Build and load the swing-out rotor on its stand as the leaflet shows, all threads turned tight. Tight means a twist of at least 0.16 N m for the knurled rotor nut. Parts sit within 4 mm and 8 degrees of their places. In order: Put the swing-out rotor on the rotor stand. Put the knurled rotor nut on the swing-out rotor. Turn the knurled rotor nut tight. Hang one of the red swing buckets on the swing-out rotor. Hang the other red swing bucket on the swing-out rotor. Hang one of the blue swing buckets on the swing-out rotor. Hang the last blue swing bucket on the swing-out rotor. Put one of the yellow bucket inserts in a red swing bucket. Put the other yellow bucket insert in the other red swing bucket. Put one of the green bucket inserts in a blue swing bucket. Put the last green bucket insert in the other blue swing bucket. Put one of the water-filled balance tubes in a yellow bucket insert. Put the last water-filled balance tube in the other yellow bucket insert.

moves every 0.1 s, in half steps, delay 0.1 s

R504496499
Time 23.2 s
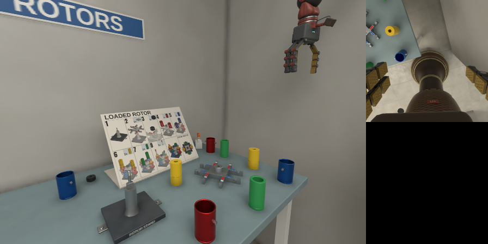C510 R625485430501600500592500539132e661351355

B501503500
B502510500
R499498498 B504520500
B507531500
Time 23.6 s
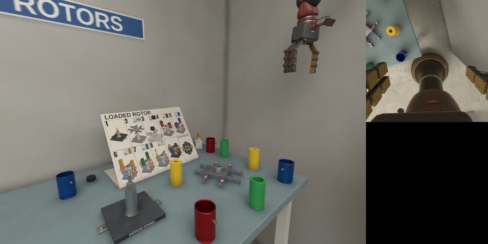C510 R623485430500600499592500539132e659351355

B509540500
B511548500
B513555500
B514561501
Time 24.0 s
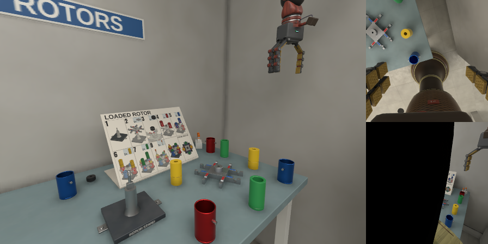C510 R604485426501600500592500539132e642352352

B514564501
B515566500
B515567500
B515566500
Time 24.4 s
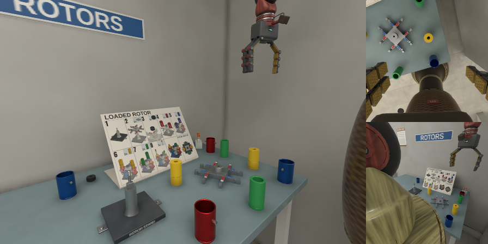C510 R576485421501600500592500539132e615351347

B514563501
B513558501
B512551500
B510544500
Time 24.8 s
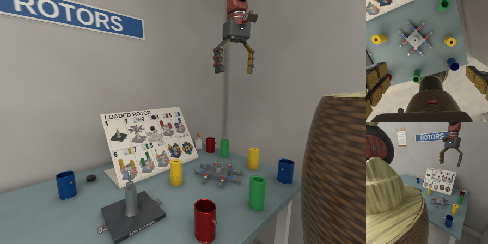C510 R548485416501600500592499540132e588351342

B508536500
B506526500
B504515500
hold
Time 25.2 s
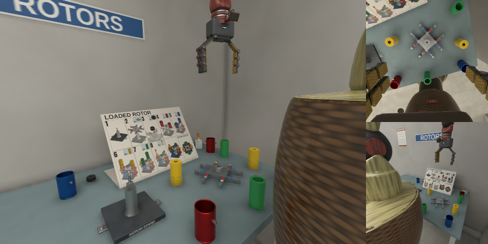C510 R535485414501600500592499539132e572351339

hold
hold
hold
hold
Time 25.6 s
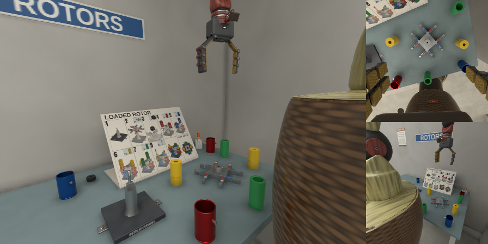C510 R535485414500600500592500539132e571351339

R499500498
R504506499e498512507
R506520498e498526507
R506534498e496540507
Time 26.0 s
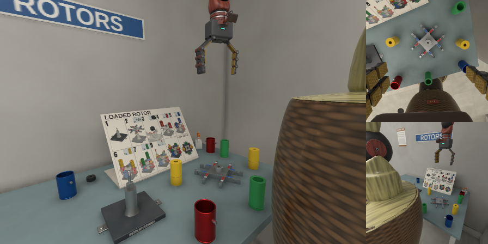C510 R534487414501600500592499540132e570352339

R504546499e495546510
R502550499e493548512
R502544499e497546509
R502540499e497544505
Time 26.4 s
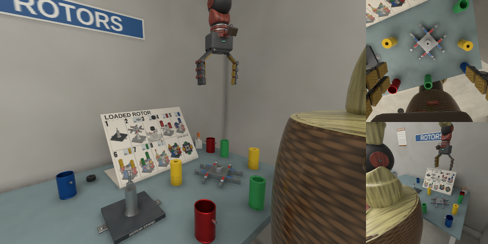C510 R535497414501600499592500539132e570361340

R503536497e497544505
R503536497e497542505
R504536499e498542507
R504536499e498542507
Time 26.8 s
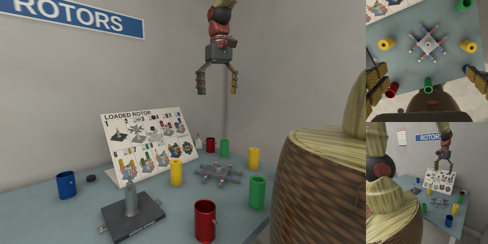C510 R535506414501600500592500539132e570370340

R504536499e497542505
R502534499e497542505
R502526499e500540500
R502510499e500526500
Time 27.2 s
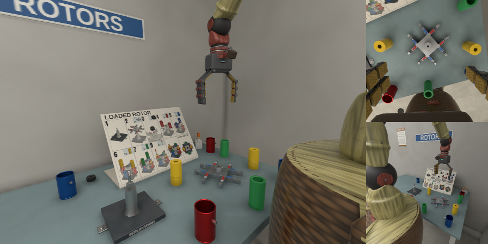C510 R535514414501600500592500539132e570378340

R504500499
hold
hold
hold
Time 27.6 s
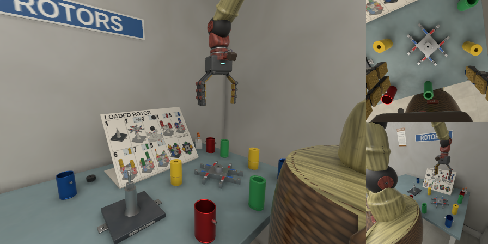C510 R535515414501600500592500539132e570381339

R503518497500502500460
R505540496500502500460
R505566496500504500460
R506584498501504502500
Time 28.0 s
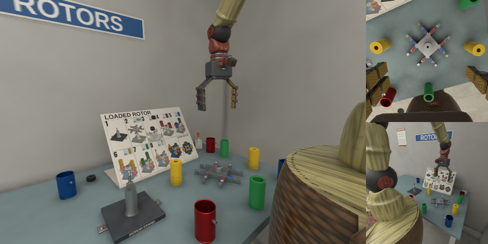C510 R535521414501600499592499538132e569383341

R507598496501504502460
R506598494502504501460
R506598494502504501460
R506598494502504501460
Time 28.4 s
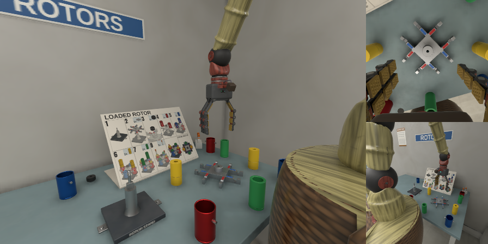C510 R536542413501600499594500535104e564389353

R506598494502504501460
R507592496502504501464
R505570496
R505546496501502502500
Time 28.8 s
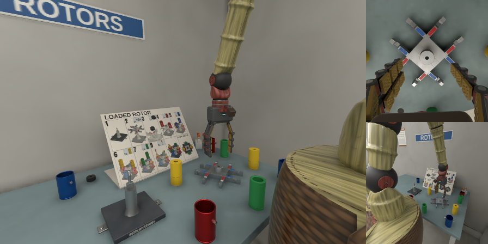C510 R537563412500600499595500532084e559400366

R503520497
hold
R502496499
hold
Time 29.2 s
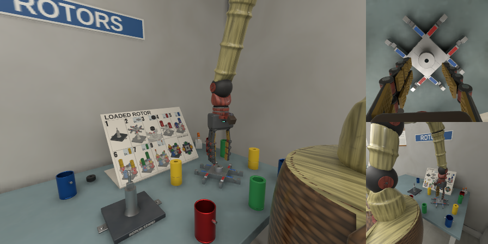C510 R537567412500600500595500532056e557404370

hold
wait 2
R504494499
hold
R502496499
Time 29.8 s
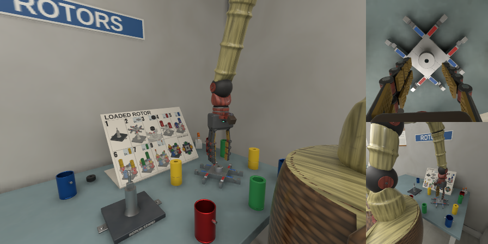C510 R537567412500600500595500532056e557404369

hold
hold
R501508502
R498518507502502499500
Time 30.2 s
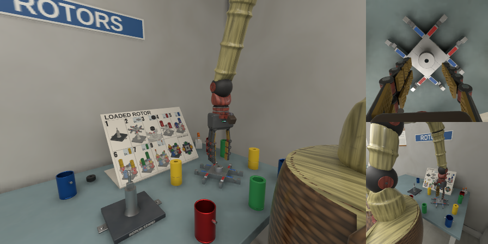C510 R537567412500600500595500532056e557404369

R499528504
R501534502500500500500
R504532499
R504526499500500500466
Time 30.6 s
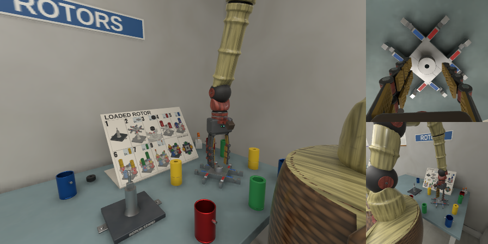C510 R536573413500600500595500531056e555408373

R503518497
R501510498
R501502498
R502498499
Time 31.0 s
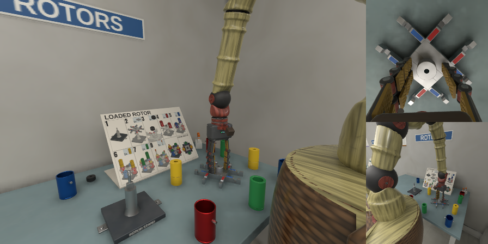C510 R536578413500600500595500531053e554412376

hold
hold
hold
hold
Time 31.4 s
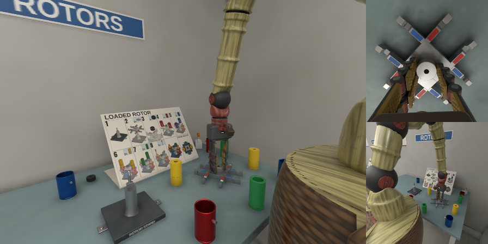C510 R536578413500600500595500531034e554412376

hold
R501476498500502500500
R499454496500504500500
R486426490501506502500
